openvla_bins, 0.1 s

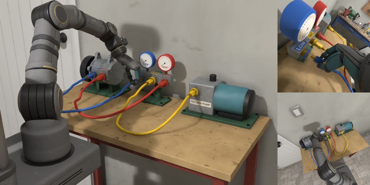R -19 -44 1305, 9 85 52, 73 30 -61, 11, tips 13 26 104, 19 50 106, 3 49 105. Base. Camera 513, -2 -94 -35

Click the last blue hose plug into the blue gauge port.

129 127 130 128 128 128 0 128 128 128 128 128 128 128 128 128 128 128 128
